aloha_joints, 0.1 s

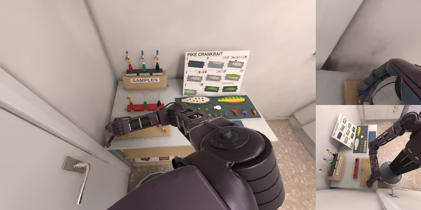R joints 42 23 -80 93 15 -60 59, 473 22 22, 0 1 -100, 94 35 0, 6, tips 13 31 104, 20 49 105, 5 49 105, -8 34 53, -18 33 48. Torso joints 807. Base. Head -34 54. Camera 112 -43 668, 49 -33 -81, -56 -83 0
[0.741, 0.397, -1.391, 1.617, 0.257, -1.044, 1.031, 0.07, 0.013, 0.031, 0.104, 0.020, 0.049, 0.105, 0.005, 0.049, 0.105, -0.008, 0.034, 0.053, -0.018, 0.033, 0.048, 0.807, 0.000, 0.000, 0.000, -0.592, 0.942]

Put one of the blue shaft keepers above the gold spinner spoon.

[0.741, 0.396, -1.391, 1.617, 0.258, -1.044, 1.031, 0.00, 0.013, 0.036, 0.103, 0.019, 0.045, 0.105, 0.005, 0.046, 0.105, -0.008, 0.034, 0.052, -0.017, 0.033, 0.048, 0.807, 0.000, 0.000, 0.000, -0.592, 0.942]
